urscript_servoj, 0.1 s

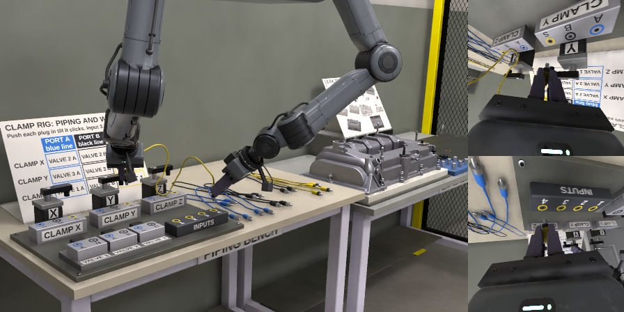R joints -23 27 -59 95 36 -18 15, 222 -85 107, 66 24 -71, -35 94 -1, 12. L joints -13 17 -27 92 -11 -27 8, 404 88 141, 58 -40 -71, 57 82 0, 12. Torso joints 771. Base. Camera -848 901 537, 70 -68 -22, -70 -72 2
servoj([-0.4028, 0.4722, -1.0230, 1.6526, 0.6211, -0.3152, 0.2614]) # right
rq_move(222) # right
servoj([-0.2322, 0.2986, -0.4632, 1.6105, -0.1861, -0.4696, 0.1345]) # left
rq_move(223) # left
set_torso([0.771])
set_base([0.000, 0.000, 0.0000])

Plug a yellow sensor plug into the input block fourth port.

servoj([-0.3949, 0.4584, -1.0201, 1.6163, 0.6095, -0.3000, 0.2740]) # right
rq_move(254) # right
servoj([-0.2084, 0.2788, -0.4750, 1.5103, -0.1699, -0.4025, 0.1120]) # left
rq_move(255) # left
